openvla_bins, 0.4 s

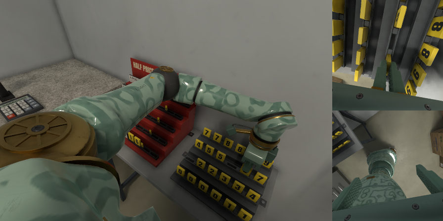R 286 147 17, 0 78 62, 56 51 -65, 110. L 262 182 523, 0 78 62, 63 -48 61, 7. Base. Head 56 38. Camera 553, 0 -78 -62

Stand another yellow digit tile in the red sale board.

128 128 128 128 128 128 255 109 94 109 128 128 128 0 128 128 128 128 128
